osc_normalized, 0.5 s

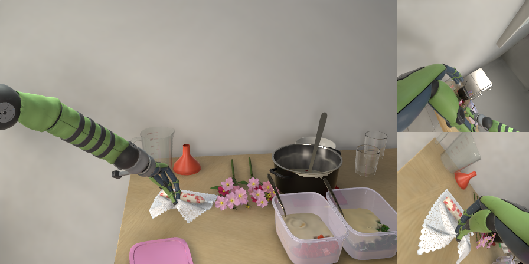R 780 -342 43, 24 -40 -88, 91 41 7, 0, tips 14 33 146, 23 44 144, 6 45 144. L 571 161 273, 12 -99 7, -99 -13 -7, 118, tips 15 27 141, 23 -110 144, 6 -110 144. Camera -41 -1206 779, 68 62 -39, 67 -74 -2

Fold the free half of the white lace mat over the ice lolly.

[0.207, 0.094, 0.107, -0.030, 0.016, -0.005, 1.00, 0.000, 0.000, 0.000, 0.000, 0.000, 0.000, 0.000, 0.000, 0.000, 0.000, -0.003, 0.000, 0.000, 0.000, 0.000, -1.00, 0.000, 0.000, 0.000, 0.000, 0.000, 0.000, 0.000, 0.000, 0.000]
